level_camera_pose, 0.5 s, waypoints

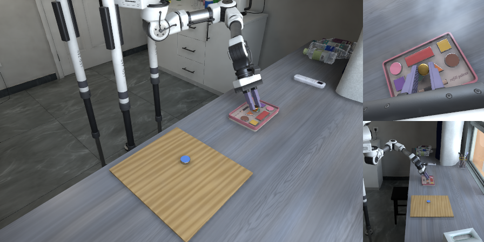R 295 538 833, 33 81 -49, -83 1 -55, 23. Base. Camera 1362, 0 59 81, 100 0 0
R574634458533581451417501445023 B500500500

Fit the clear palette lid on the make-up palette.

R574635458533581451417501445043
